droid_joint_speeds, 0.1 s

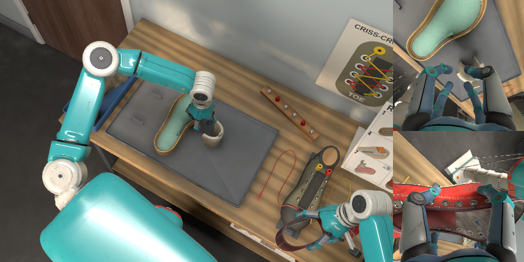R joints 91 81 -77 104 127 -96 -59, 379 -314 261, -31 21 -93, -16 95 27, 93, tips 0 -50 124, 52 0 123, 0 56 124, -62 0 125. L joints 105 50 -100 96 -71 71 79, 477 166 168, 0 0 -100, 95 32 0, 33, tips 0 23 123, 23 0 123, 0 -24 123, -24 0 123. Torso joints 429. Base. Camera 16 -180 1343, 32 26 -91, 64 -77 1

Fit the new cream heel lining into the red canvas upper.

[0.00, 0.00, 0.00, 0.00, 0.00, 0.00, 0.00, 0.38, 0.000, 0.000, 0.000, 0.000, 0.000, 0.000, 0.000, 0.000, 0.000, 0.000, 0.000, 0.000, -0.02, -0.60, 0.16, -0.47, -0.09, 0.10, -0.75, 0.73, 0.000, 0.000, 0.000, 0.000, 0.000, 0.000, 0.000, 0.000, 0.000, 0.000, 0.000, 0.000, 0.000, 0.000, 0.000, 0.00]
